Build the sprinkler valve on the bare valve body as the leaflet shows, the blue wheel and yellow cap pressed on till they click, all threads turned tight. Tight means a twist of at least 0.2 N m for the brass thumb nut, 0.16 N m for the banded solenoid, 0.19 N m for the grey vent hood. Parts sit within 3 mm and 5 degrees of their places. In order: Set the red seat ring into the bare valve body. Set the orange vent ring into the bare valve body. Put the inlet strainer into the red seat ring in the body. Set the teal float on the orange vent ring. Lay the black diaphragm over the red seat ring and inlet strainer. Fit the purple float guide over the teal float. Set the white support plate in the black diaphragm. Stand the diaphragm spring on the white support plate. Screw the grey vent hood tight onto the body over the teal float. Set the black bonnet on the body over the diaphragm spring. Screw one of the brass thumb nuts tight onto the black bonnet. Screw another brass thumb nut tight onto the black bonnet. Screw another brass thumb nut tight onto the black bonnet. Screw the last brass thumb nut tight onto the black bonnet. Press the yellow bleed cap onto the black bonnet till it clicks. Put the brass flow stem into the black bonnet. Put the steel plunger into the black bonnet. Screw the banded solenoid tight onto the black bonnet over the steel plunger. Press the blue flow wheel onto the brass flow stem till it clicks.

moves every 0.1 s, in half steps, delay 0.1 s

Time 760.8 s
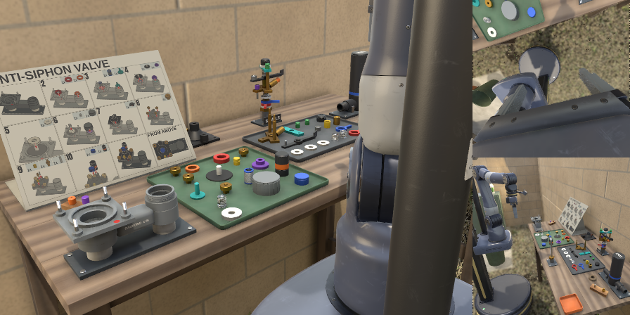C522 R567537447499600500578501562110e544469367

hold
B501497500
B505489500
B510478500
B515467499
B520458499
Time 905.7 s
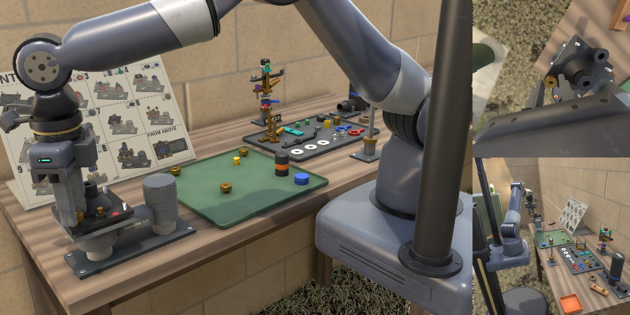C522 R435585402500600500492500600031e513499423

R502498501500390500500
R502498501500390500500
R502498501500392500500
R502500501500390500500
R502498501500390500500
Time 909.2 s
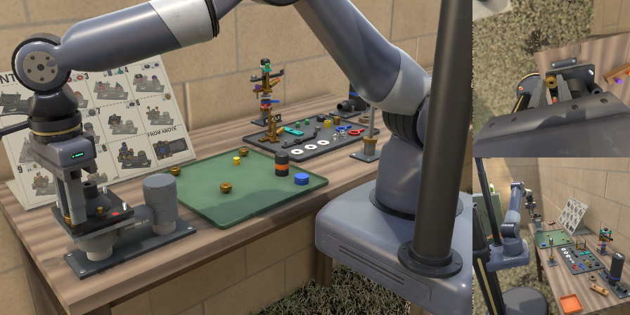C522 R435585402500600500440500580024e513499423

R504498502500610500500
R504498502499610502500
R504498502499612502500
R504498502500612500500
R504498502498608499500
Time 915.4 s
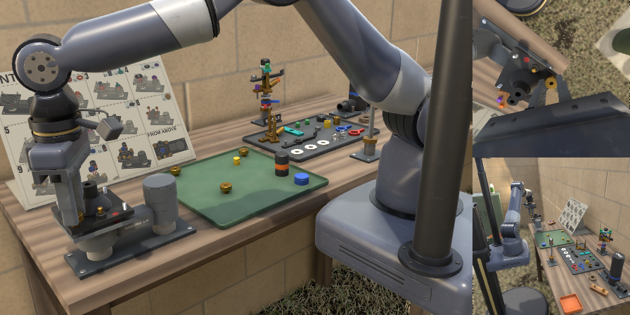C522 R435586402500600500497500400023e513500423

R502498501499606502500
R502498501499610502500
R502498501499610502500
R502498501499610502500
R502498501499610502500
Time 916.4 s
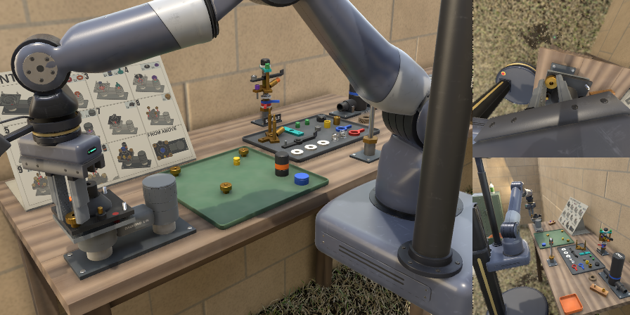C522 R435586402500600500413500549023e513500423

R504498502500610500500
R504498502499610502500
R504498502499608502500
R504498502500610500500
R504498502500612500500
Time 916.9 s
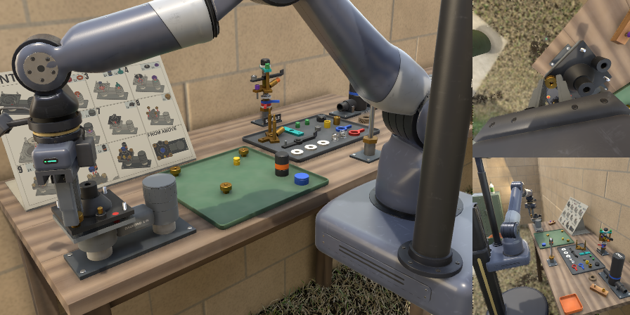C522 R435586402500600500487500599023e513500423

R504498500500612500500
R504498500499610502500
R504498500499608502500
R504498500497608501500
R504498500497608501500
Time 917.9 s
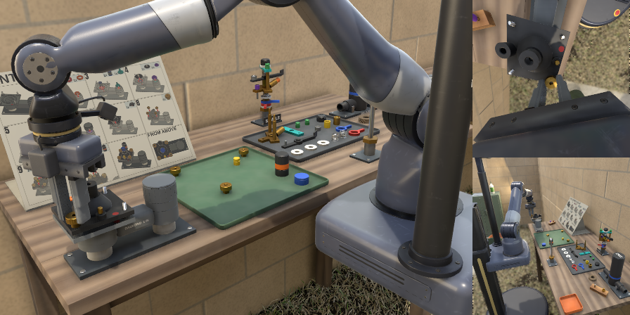C522 R435586402500600500592500461023e513500423

R503498499499602502500
R502498501499562502500
R502498501499522502500
hold
hold
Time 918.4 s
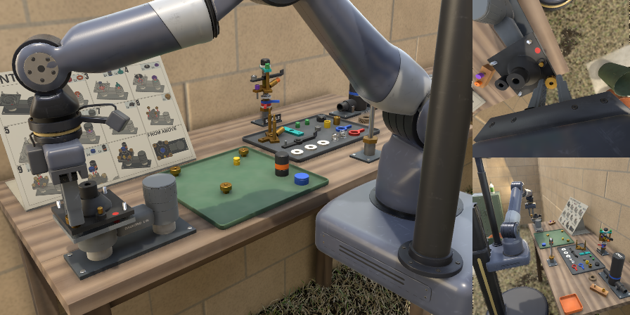C522 R435586402500600500546500411023e513500423

R502498501500500500510
R502498501500500500507
hold
hold
R502498501500494500500
R502498501500458500500
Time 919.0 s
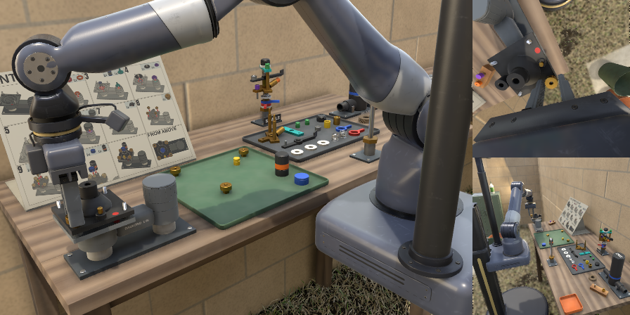C522 R435586402500600500546500411030e513500423

R502498501500418500500
R502498501500402500500
R502498501500400500500
R502500501500398500500
R502500501500398500500
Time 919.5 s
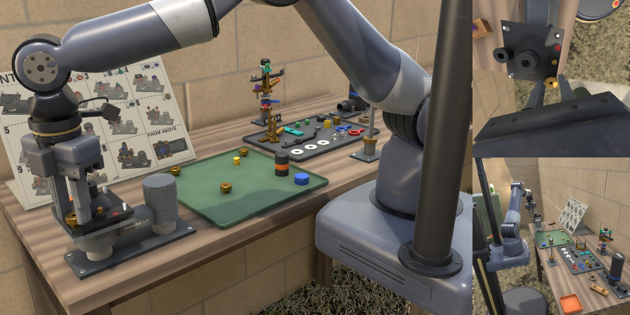C522 R435586402500600500588500452030e513500423

R502498501500400500500
R502498501500398500500
R502498501500398500500
R502498501500400500500
R502498501500400500500
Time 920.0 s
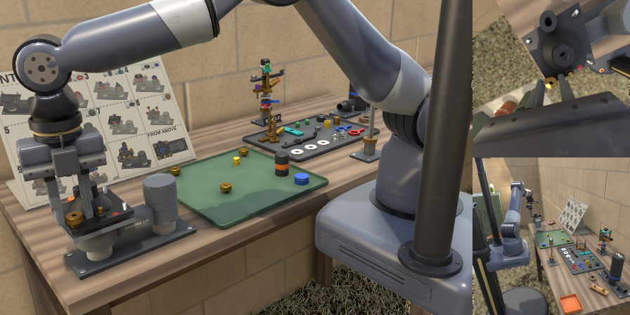C522 R435586402500600500584500554030e513500423

R502498501501398498500
R502498501501398498500
R502500501500400500500
R504500502500400500500
R504498502500398500500
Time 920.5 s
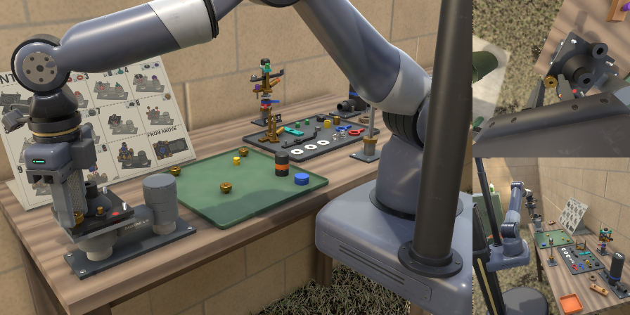C522 R435586402500600500505500600030e513500423

R502498501500400500500
R502498501500406500500
R502498501500442500500
R502498501500480500500
hold
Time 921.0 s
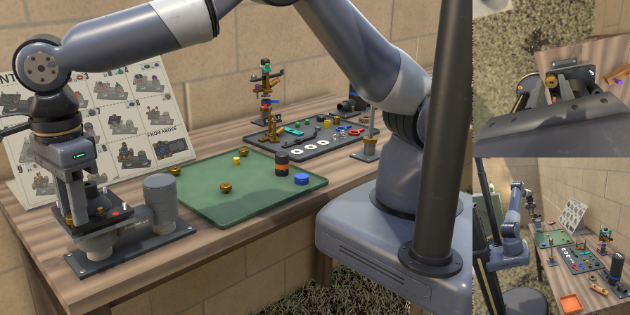C522 R435586402500600500431500573030e513500423

R502500501500500500485
hold
R502498501
hold
R502498501500508500500
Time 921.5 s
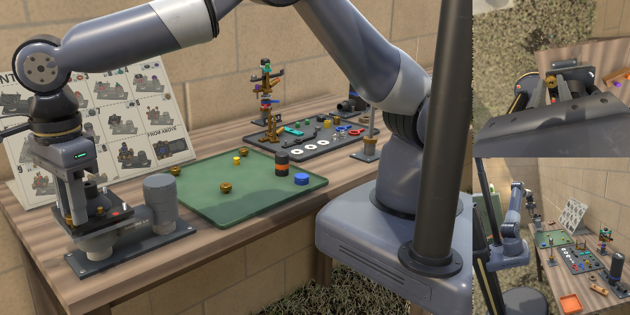C522 R435586402500600500428500570024e513500423

R502498501500540500500
R502498501500576500500
R502498501499592502500
R502498501499594502500
R502498501500594500500
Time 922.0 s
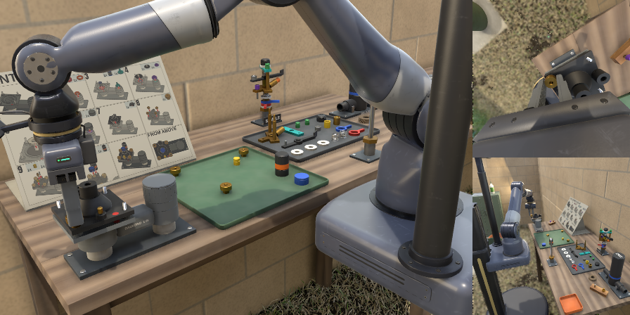C522 R435586402500600500460500592024e513500423

R502498501500596500500
R502498501500596500500
R502498501500594500500
R502498501499594502500
R502498501499594502500
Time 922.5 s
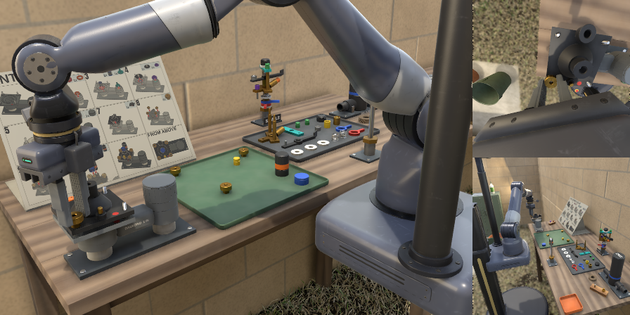C522 R435586402500600500555500584024e513500423

R502498501500594500500
R502498501500596500500
R503498503499598502500
R504498502499590502500
R504498502500556500500
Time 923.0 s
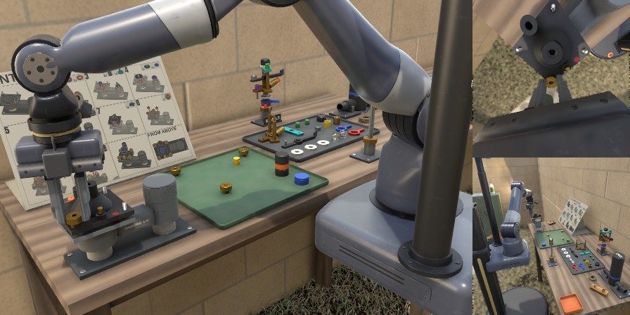C522 R435586402500600500600500509023e513500423

R504498502500522500500
hold
hold
R504498502500536500500
R504498502500572500500
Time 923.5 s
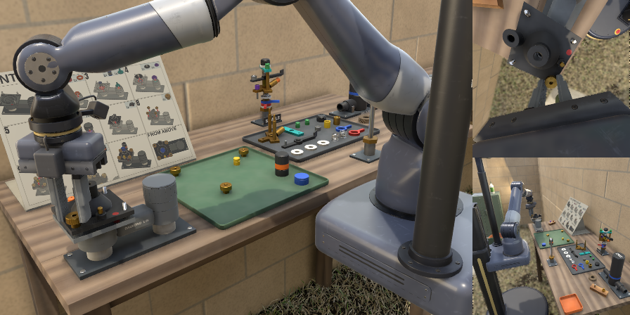C522 R435586402500600500599500485024e513499423

R502498501500584500500
R503498499500582500500
R503498499500582500500
R502498501500580500500
R502498501500550500500
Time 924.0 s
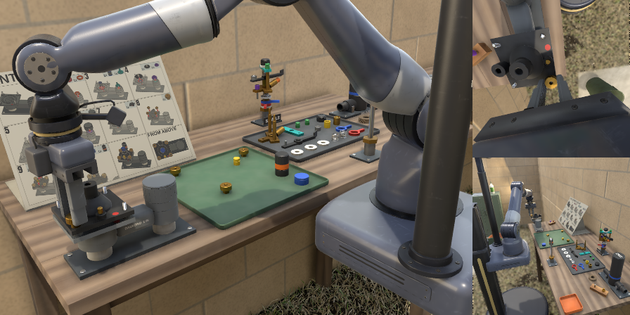C522 R435586402500600500564500423024e513500423

hold
hold
hold
R502498501499500502510
R502498501499500502507
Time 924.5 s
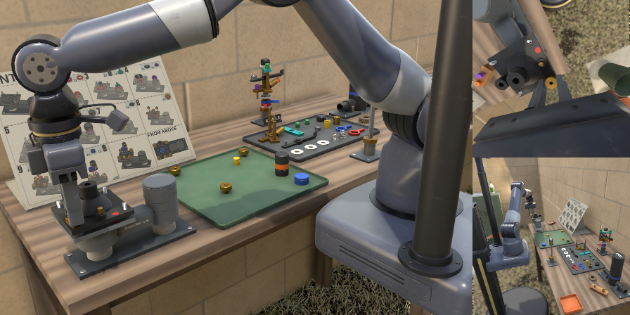C522 R435586402500600500546500411023e513500423

hold
hold
hold
hold
R504472502
R506446502
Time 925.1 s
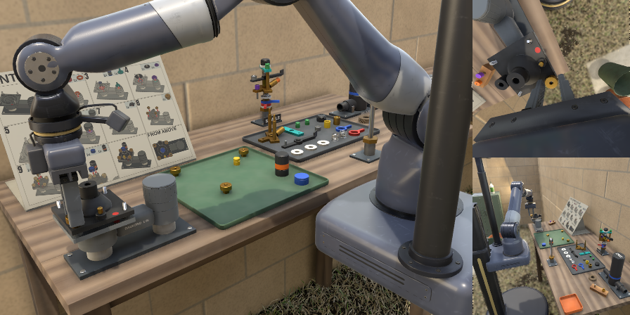C522 R435585402500600500546500411030e513499423

R511436511500490500500
R519444523501476498500
R534466544501450498500
R550492564500428500507
R560504574500414500500
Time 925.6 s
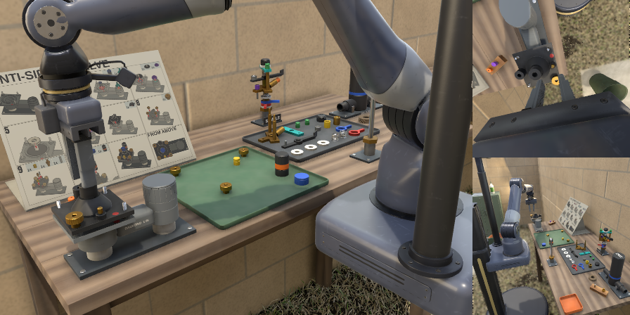C522 R441573409500600500569500427032e519493426

R562506575500410500500
R563512578501408498500
R564516580501408498500
R562520580501408498500
R561520577500410500500
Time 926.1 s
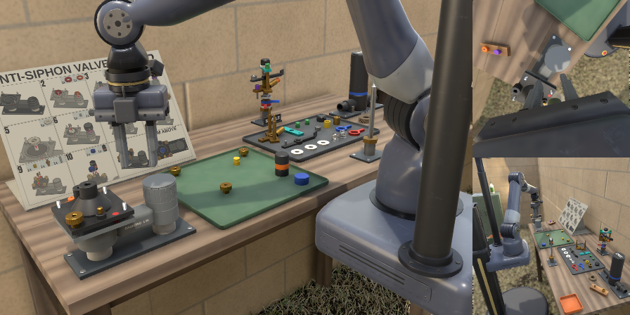C522 R458576431500600500600500504037e533481436

R561522577500408500500
R563524578503408499500
R563534578503408499500
R559544576501412498500
R558554576500414500500
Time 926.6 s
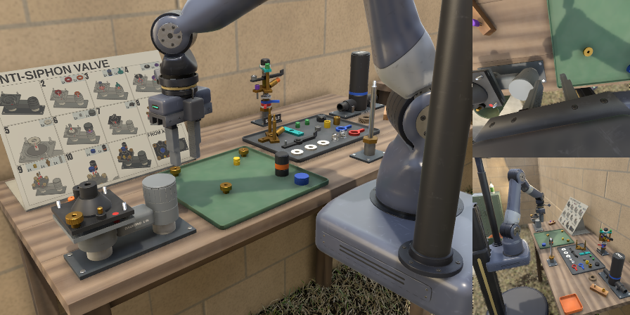C522 R473583450500600500568500573037e543476444

R557558571500416500500
R553556565501422498500
R547550558503432499500
R536536545502448501500
R525524530500466500500
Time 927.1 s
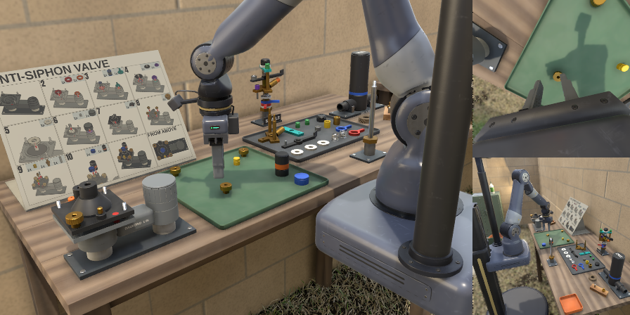C522 R489599469500600500495500600037e543477452

R512512513500484500500
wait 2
R502498501
R502498501
R500508500
R499524497
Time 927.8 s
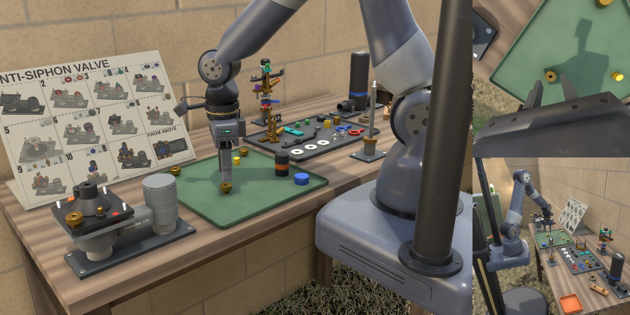C522 R491602472500600500484500599037e542478454

R499532497
R501532498500498500500
R502522501
R502510501500500500500
hold
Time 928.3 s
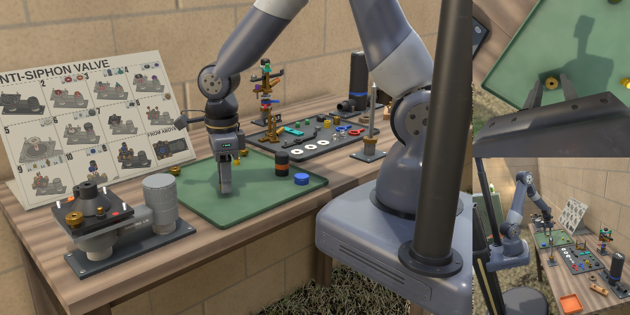C522 R490609472500600500483500599037e536481456

hold
R502498501500500500479
hold
hold
hold
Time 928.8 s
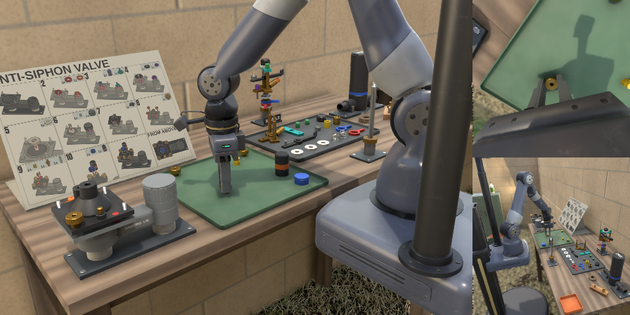C522 R490609472500600500484500599024e536481456

hold
hold
R503498499500500500490
hold
hold
R502500501
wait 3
R499472497500494500500
R492446492500484500500
R473438476500456500500
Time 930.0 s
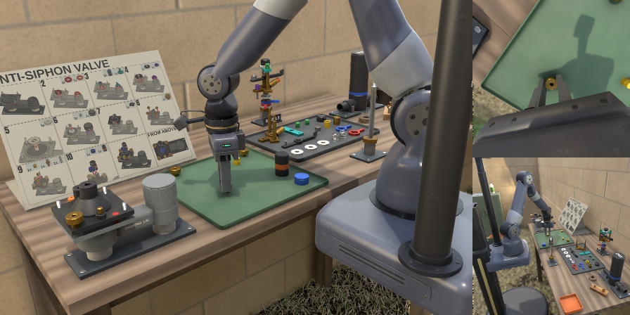C522 R490607471500600500482500598023e538480455

R455444462500426500500
R447446455500412500500
R445444454500410500500
R445444454500408500500
R445446454500408500500
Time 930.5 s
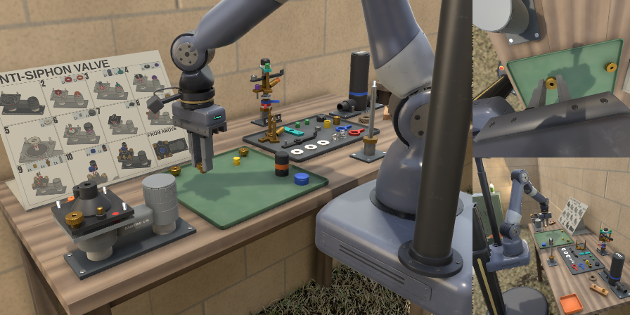C522 R478591462500600500425500566023e541477448

R445450454500410500500
R445454456500410500500
R445464456498408499500
R445476454498408499500
R445484454499408502500
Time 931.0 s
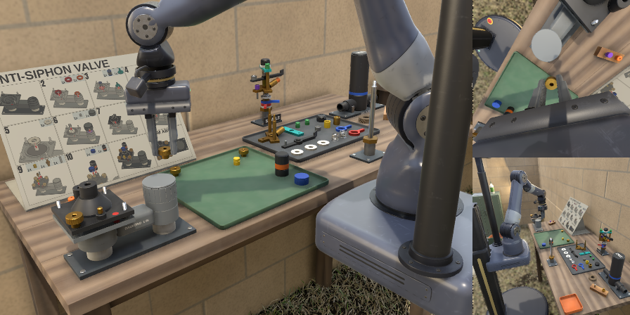C522 R462579449501600500401501485023e536479443

R445486454499408502500
R445486454500408500500
R447488455500412500500
R452492459500418500500
R458498465500428500500
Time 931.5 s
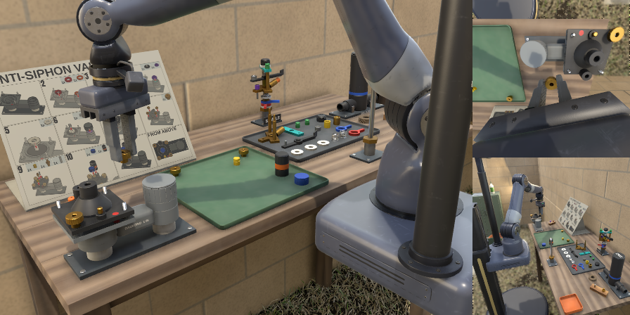C522 R448575437501600500442501419023e525486438

R471514475499452502500
R486524488499476502500
R497516497500490500500
R502504501
hold
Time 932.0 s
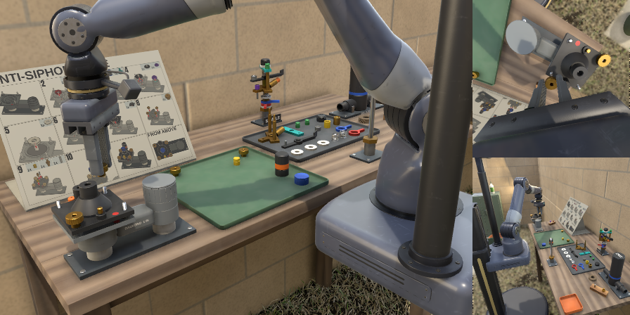C522 R439578430500600500485500401023e519491436

hold
R502510501
R502520501
R502522501
R503518499
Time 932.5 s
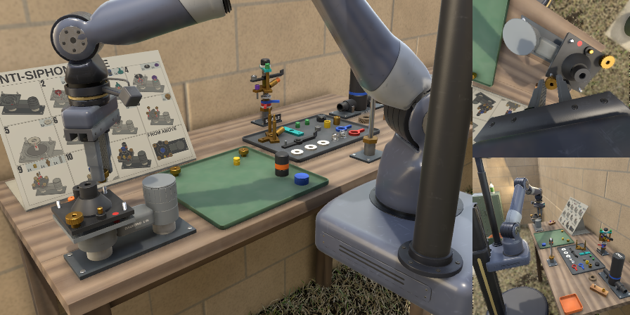C522 R439581430500600500485500401023e518492436

R503518499
R502516501
R499514502499500502500
hold
R499498502
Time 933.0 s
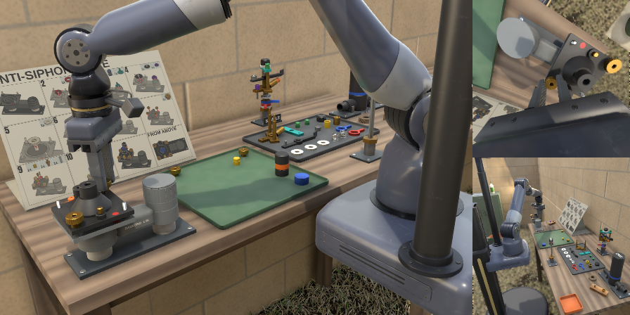C522 R440585430500600500485500401023e517493436

hold
R499498502499508502500
R499498502499546502500
R499498502499588502500
R499498502499608502500
R499498502499610502500
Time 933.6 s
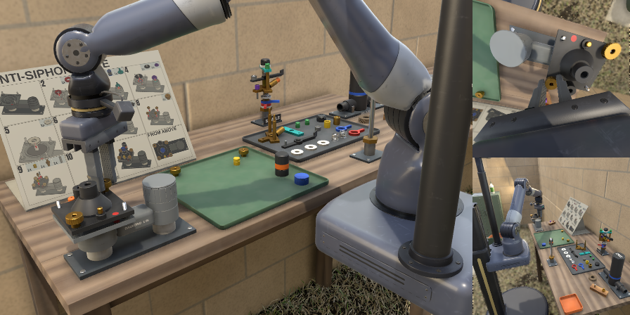C522 R439585430501600500462500407023e517493436

R499498502501612503500
R498498504501612503500
R500498504501612503500
R500498504501612503500
R500498504501612503500
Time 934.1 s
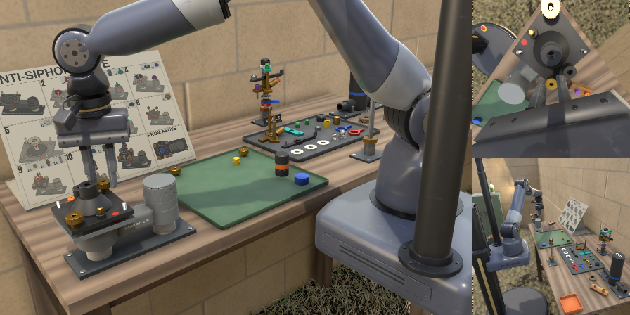C522 R439586430501600500400501496023e517493436

R501498503499610502500
R503498503501612503500
R503498503501612503500
R503498503500610500500
R503498503500610500500
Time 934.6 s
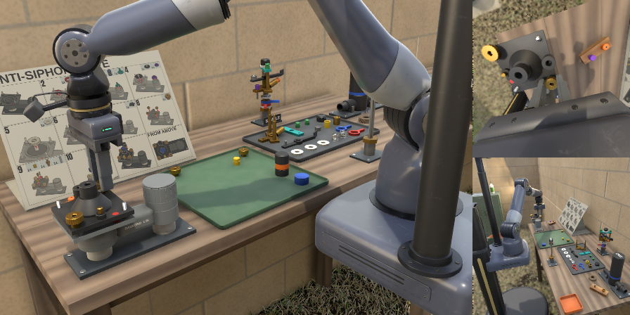C522 R439586430500600500446500584023e517493436

R504498502500610500500
R504498502500612500500
R504498502500612500500
R504498502499610502500
R504498500499610502500
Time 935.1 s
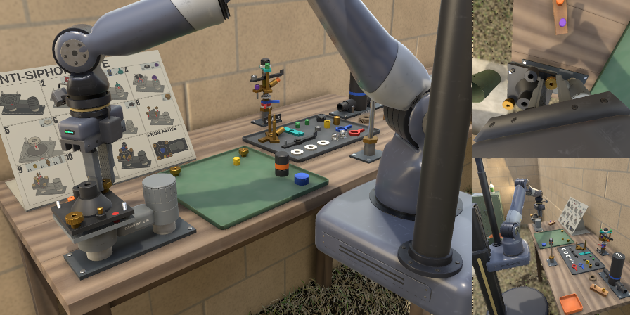C522 R439586430500600500546500589023e517494436

R504498500500612500500
R503498499499610502500
R503498499499608502500
R503498499499608502500
R503498499499610502500
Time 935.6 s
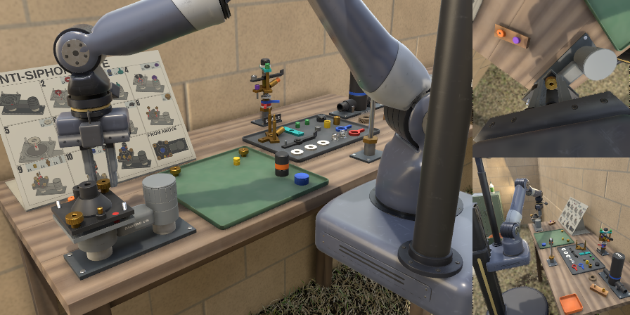C522 R439586431500600500600500505023e517493436

R501498498499610502500
R501498498499612502500
R501498498501610503500
R500498500501602503500
R500498500501564503500
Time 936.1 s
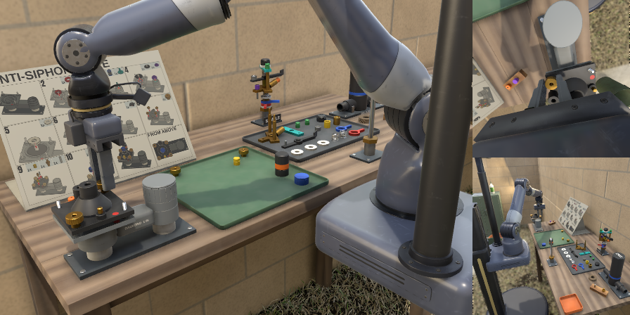C522 R439586430501600500563499422023e517493436

R500498500501522503500
hold
hold
R498498499501500503510
R498498499501500503508
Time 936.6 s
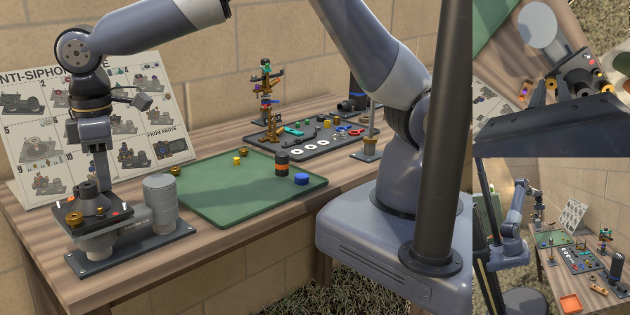C522 R439586430501600500528500404023e517493436

R500498500
R502498501500498500500
R502498501500490500500
R502498501500454500500
R504498502500412500500
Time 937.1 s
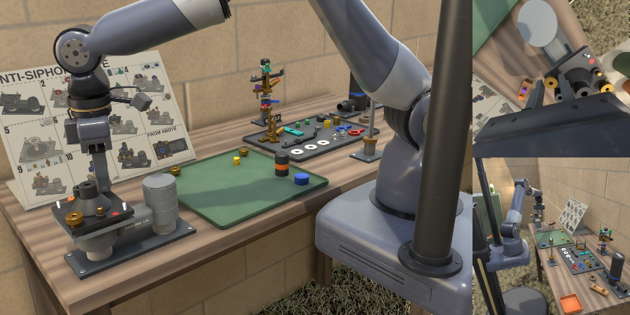C522 R439586430500600500529500404031e517493436

R504498502500394500500
R502498501500392500500
R502496501500390500500
R504498502501390498500
R504498502501390498500
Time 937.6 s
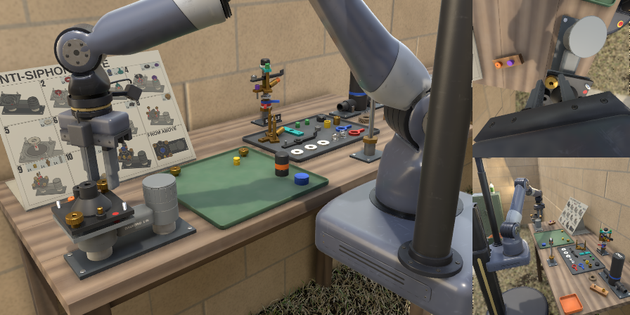C522 R439585430500600500595500469031e517493436

R503498499500390500500
R503498499500392500500
R502498501500390500500
R502498501500388500500
R504498502500390500500
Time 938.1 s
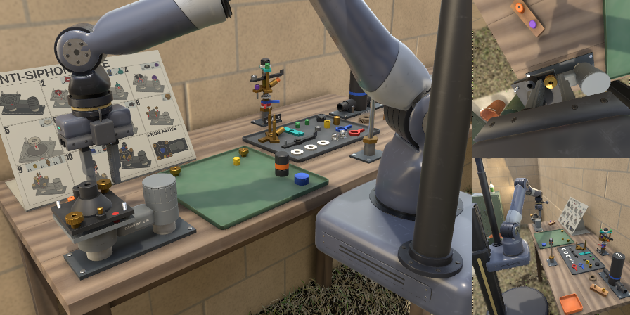C522 R439585430500600500581500558031e517493436

R504498502501390498500
R502498501501392498500
R501500498500392500500
R503498499500390500500
R502498501500390500500
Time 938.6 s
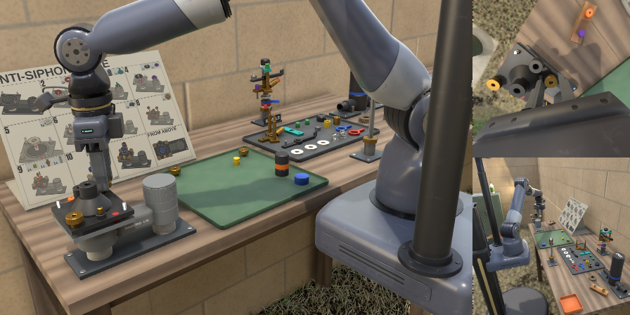C522 R439585430500600500480500598031e517493436

R502498501500390500500
R502498501500390500500
R502498501500388500500
R502498501502392501500
R502500501502390501500
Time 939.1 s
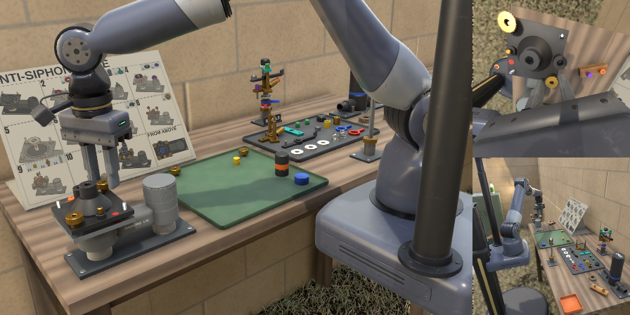C522 R439585430500600500405500532031e517493436

R502498501501390498500
R504498502501390498500
R502498501500390500500
R502498501500392500500
R502500501500392500500
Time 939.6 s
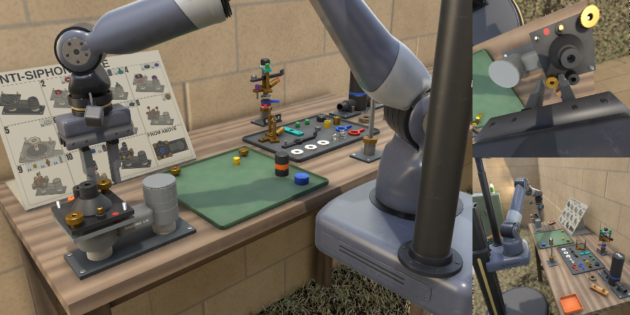C522 R439585430500600500419500442031e517493436

R503500499500398500500
R503498499500438500500
R502498501500478500500
hold
R502498501500500500484
